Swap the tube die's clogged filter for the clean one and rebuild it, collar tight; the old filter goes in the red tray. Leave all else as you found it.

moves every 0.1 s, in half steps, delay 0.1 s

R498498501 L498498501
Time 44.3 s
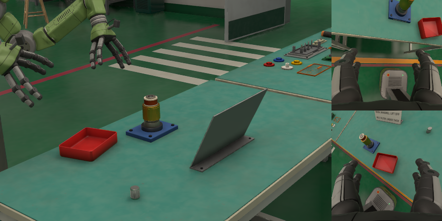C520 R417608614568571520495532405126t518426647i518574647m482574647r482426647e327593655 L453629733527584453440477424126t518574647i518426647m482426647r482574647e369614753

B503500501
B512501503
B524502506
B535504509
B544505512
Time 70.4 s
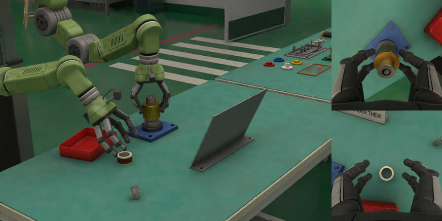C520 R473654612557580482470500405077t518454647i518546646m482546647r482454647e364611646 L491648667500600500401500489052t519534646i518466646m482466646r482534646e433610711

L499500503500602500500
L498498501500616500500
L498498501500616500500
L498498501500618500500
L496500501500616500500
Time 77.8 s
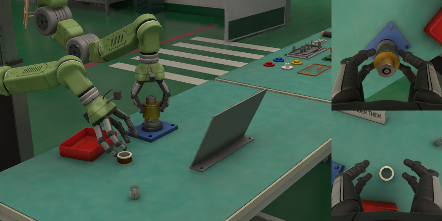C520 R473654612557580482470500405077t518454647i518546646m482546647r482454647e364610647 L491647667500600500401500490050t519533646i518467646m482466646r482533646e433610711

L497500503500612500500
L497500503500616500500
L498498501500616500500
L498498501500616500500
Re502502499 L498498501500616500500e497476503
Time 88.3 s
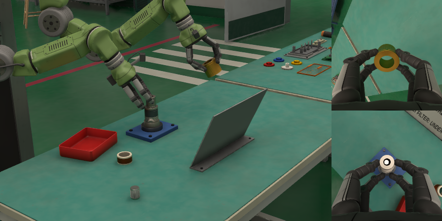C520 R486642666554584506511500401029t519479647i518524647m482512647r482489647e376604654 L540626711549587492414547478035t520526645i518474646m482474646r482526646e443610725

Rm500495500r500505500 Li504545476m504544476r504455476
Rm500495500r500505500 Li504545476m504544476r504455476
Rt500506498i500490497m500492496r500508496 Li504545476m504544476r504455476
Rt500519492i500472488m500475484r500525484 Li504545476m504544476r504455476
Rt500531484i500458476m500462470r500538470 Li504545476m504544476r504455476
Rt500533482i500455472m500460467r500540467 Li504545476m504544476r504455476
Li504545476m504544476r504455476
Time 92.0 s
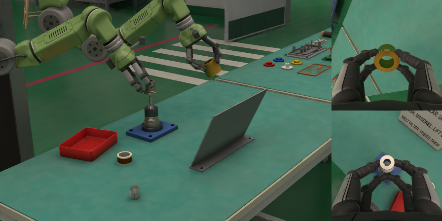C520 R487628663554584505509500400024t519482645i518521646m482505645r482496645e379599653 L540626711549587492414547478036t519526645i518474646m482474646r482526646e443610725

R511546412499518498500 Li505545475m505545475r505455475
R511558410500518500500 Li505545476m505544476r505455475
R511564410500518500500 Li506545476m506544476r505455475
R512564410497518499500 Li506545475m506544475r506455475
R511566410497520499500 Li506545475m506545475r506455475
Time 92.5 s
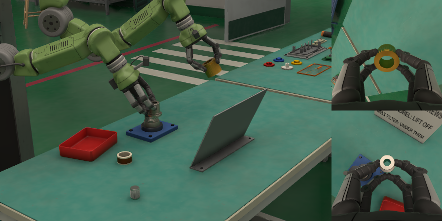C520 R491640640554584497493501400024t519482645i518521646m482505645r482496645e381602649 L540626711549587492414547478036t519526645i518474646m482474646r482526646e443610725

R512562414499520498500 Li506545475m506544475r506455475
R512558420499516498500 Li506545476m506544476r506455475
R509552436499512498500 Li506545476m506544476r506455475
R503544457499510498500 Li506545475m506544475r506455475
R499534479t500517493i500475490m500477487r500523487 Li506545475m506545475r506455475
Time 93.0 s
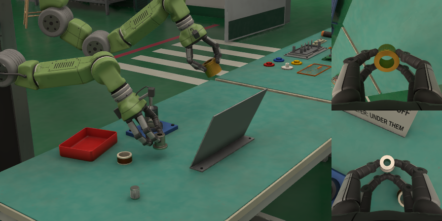C520 R494657619553584489479500402024t519482645i518521646m482505645r482496645e385605643 L540626711549587492414547478036t519526645i518474646m482474646r482526646e443610725

R498524492t500499500i500499500m500499500r500501500 Li506545475m506544475r506455475
R496514499i500501500m500501500r500499500 Li506545476m506544476r506455475
Rt500499500i500501500 Li506545476m506544476r506455475
Rt500499499i500501499m500501499r500499499 Li506545475m506544475r506455475
Rt500498499i500501499m500502499r500498499 Li506545475m506545475r506455475
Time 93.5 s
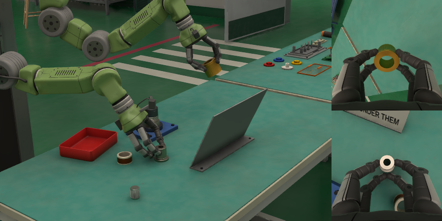C520 R495663617553584487476500403029t518479646i518524646m482507646r482493646e386606642 L540626711549587492414547478036t519526645i518474646m482474646r482526646e443610725

Rt500491501i500508500m500513501r500487501 Li506545475m506544475r506455475
Rt500490501i500510500m500519501r500480501 Li506545476m506544476r506455475
Rt500494501i500507501m500517501r500482501 Li506545476m506544476r506455475
R496500501t500499500i500502500 Li506545475m506544475r506455475
Rt500502500i500498500m500505500 Li506545475m506545475r506455475
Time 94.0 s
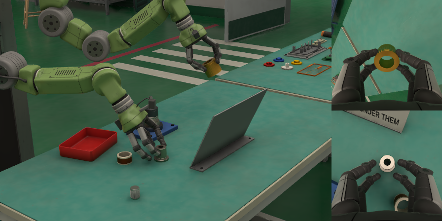C520 R495663617553584487477500403047t518470646i518533646m482525646r482475646e386606642 L540626711549587492414547478036t519526645i518474646m482474646r482526646e443610725

Ri500496500 Li506545475m506544475r506455475
R497500499 Li506545476m506544476r506455475
Rr500499500 Li506545476m506544476r506455475
R497496499 Li506545475m506544475r506455475
R498484501 Li506545475m506545475r506455475
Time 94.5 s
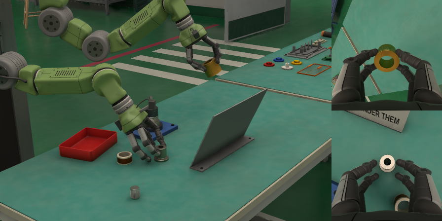C520 R495663617553584487477500403042t518471646i518529646m482528646r482472646e386606643 L540626711549587492414547478036t519526645i518474646m482474646r482526646e443610725

R496472501t500502500i500498500m500498500r500502500 Li506545475m506544475r506455475
R494452508500498500500t500508500i500492500m500493500r500508500 Li506545475m506544475r506455475
R492436521500496500500t500503499i500495499m500496499r500504499 Li506545475m506544475r506455475
R491428543499490498500t500513496i500480494m500480494r500520494 Li506545475m506544475r506455475
R486434566500486500500t500503501i500497501m500498501r500503501 Li506545475m506544475r506455475
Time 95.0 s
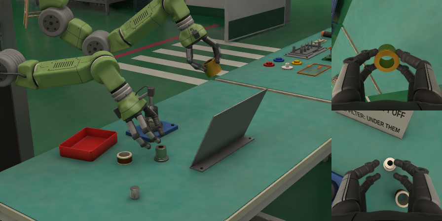C520 R494653620554583488479500402030t518477646i518523646m482523646r482477646e385604643 L540626711549587492414547478036t519526645i518474646m482474645r482526646e443610725

R483436583499482498500i500499502m500499502r500501502 Li506545475m506544475r506455475
R480440593499480498500t500501500i500497500m500497500r500503500 Li506545475m506544475r506455475
R479446597499480498500t500516493i500477490m500477490r500523490 Li506545475m506544475r506455475
R480452599502480499500t500500501i500502501m500501501r500498501e486496521 Li506545475m506544475r506455475
R479462604502478499500e490502520 Li506545475m506544475r506455475e499494498
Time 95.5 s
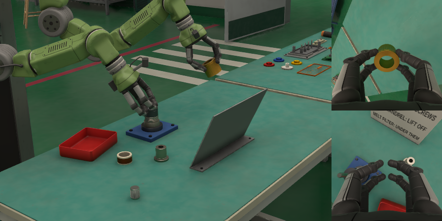C520 R490638642557582496494499400000t518490643i518506641m482507642r482494642e379602649 L540626711549587492414547478036t519526645i518474646m482474645r482526646e443610725

R479468604502478499500t500492504e492502520 Li506545475m506544475r506455475
R481476590501482497500e493498517 Li506545475m506544475r506455475
R483482571499486498500i500502500e496496514 Li506545475m506544475r506455475
R489490544500490500500m500501500e501496508 Li506545475m506544475r506455475
R494494521e503498503 Li506545475m506544475r506455475
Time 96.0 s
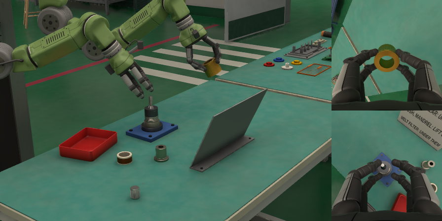C520 R486631665557582505510499400021t518482647i518519647m482518647r482481647e376602654 L540625711549587492414547478036t519526645i518474646m482474645r482526646e443609725

Re502500499 Li506545475m506544475r506455475
Li506545475m506544475r506455475
Li507545475m507544475r506455475
R496498499 Li507545475m507544475r506455475
Li507545475m507544475r507455475
R496506501 Li507545475m507544475r507455475
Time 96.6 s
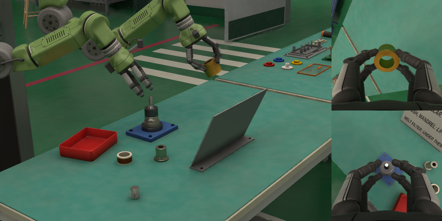C520 R486631666557582506511500401022t518482647i518519647m482519647r482481647e377602654 L540626711549587492414547478036t519526645i518474646m482474645r482526646e443609725

R497516499t500504500i500497500m500497500r500503500 Li507545475m507544475r507455475
R497530499t500506500i500495500m500495500r500506500 Li507545475m507544475r507455475
R497540499t500506500i500495500m500495500 Li507545475m507544475r507455475
R496540501t500506500i500495500m500495500r500506500 Li507545475m507544475r507455475
R496534499t500506500i500495500m500495500r500506500 Li507545475m507544475r507455475
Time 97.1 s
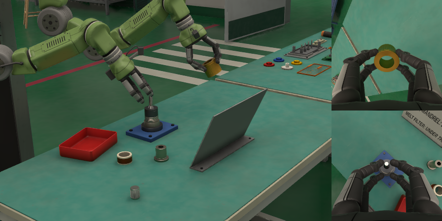C520 R486638666557582506511500401011t518488647i518515647m482514647r482486647e376604654 L540626711549587492414547478036t519526645i518474646m482474645r482526646e443609725

R496522499t500506500i500495500m500495500r500506500 Li507545475m507544475r507455475
R495516497t500501499i500499500m500495500r500506500 Li507545475m507544475r507455475
Rm500495500r500506500 Li507545475m507544475r507455475
R497506497t500505498i500497498m500499499r500502499 Li507545475m507544475r507455475
Rt500518493i500479491m500482491r500518490 Li507545475m507544475r507455475
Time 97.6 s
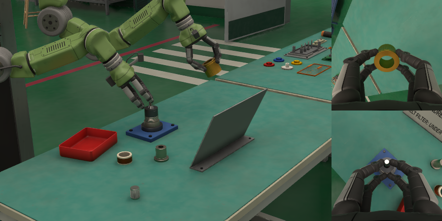C520 R486642666557582506511500401009t519488647i518513647m482508647r482494647e375605654 L540626711549587492414547478036t519526645i518474646m482474645r482526646e443609725

R496500499t499529484i500464478m500467477r500533476 Li507545475m507544475r507455475
Rt499536476i500454466m500458466r500541465 Li507545475m507544475r507455475
Rm500460467r500540466 Li507545475m507544475r507455475
Rt500534477m500460468r500540467 Li507545475m507544475r507455475
R495494497t500533478 Li507545475m507544475r507455475
R495486497 Li507545475m507544475r507455475
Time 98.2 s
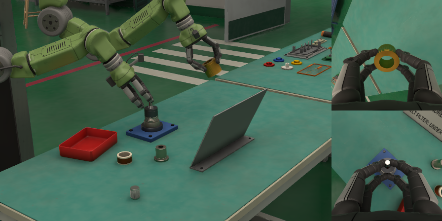C520 R486642667557582506511500401005t519492647i518512646m482505645r482496645e375605654 L540626711549587492414547478036t519526645i518474646m482474645r482526646e443609725

R497474499 Li507545475m507544475r507455475
R497462499 Li507545475m507544475r507455475
R496462499 Li507545475m507544475r507455475
R496470499 Li507545475m507544475r507455475
R496480501 Li507545475m507544475r507455475
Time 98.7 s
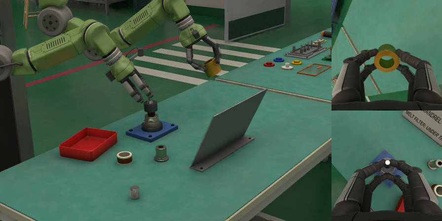C520 R486637666557582506511500401005t519492647i518513646m482505645r482496645e375604654 L540626711549587492414547478036t519526645i518474646m482474645r482526646e443609725

Li507545475m507544475r507455475
Li507545475m507544475r507455475
Li507545475m507544475r507455475
R497496497 Li507545475m507544475r507455475
R493492485501502497500 Li507545475m507544475r507455475
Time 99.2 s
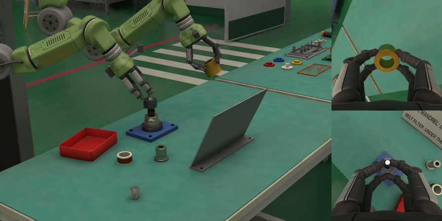C520 R486635666557582506511500401005t519492647i518513646m482505645r482496645e376603654 L540626711549587492414547478036t519526645i518474646m482474645r482526646e443609725

R488490470501506497500 Li507545475m507544475r507455475
R479498450500512500500 Li507545475m507544475r507455475
R473512431500516500500 Li507545475m507544475r507455475
R472536421500518500500 Li507545475m507544475r507455475
R473556418499518498500 Li507545475m507544475r507455475
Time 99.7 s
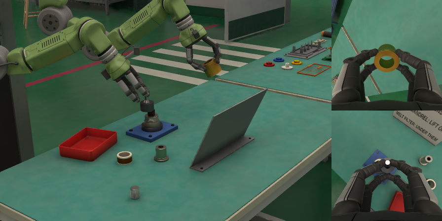C520 R483635657557582502504500400005t519492647i518513646m482505645r482496645e372604652 L540626711549587492414547478036t519526645i518474646m482474645r482526646e443609725

R473568423500518500500 Li507545475m507544475r507455475
R474568428498518501500 Li507545475m507544475r507455475
R480558446497514499500 Li507545475m507544475r507455475
R484548463499508498500 Li507545475m507544475r507455475
R490532482499504498500 Li507545475m507544475r507455475
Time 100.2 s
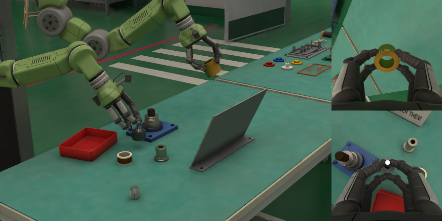C520 R477651638557582494489500401005t519492647i518513646m482505645r482496645e365609650 L540626711549587492414547478036t519526645i518474646m482474645r482526646e443609725

R496522493t500526485i500462477m500468479r500532478 Li508545475m508544475r507455475
R497512499t500509496i500486494m500488494r500512494 Li508545475m508544475r507455475
R498506501500500500500t500499500i500500501m500500501r500499500 Li508545475m508544475r508455475
Rt500499500i500501500m500501500 Li508545475m508544475r508455475
Rt500499500i500501500m500501500r500499500 Li508545475m508544475r508455475
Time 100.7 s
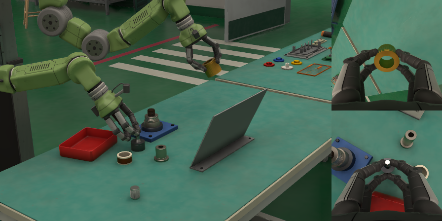C520 R477657635557582493487500401007t519491647i518514647m482506646r482495646e364610649 L540626711549587492414547478036t519526645i518474646m482474645r482526646e443609725

Rt500499499i500502499m500502499r500499499 Li508545475m508544475r508455475
Rt500494499i500505499m500505499r500494499 Li508545475m508544475r508455475
Rt500490499i500509499m500509500r500490500 Li508545475m508544475r508455475
Rt500493500i500506500m500509501r500490501 Li508545475m508544475r508455475
Ri500501500 Li508545475m508544475r508455475
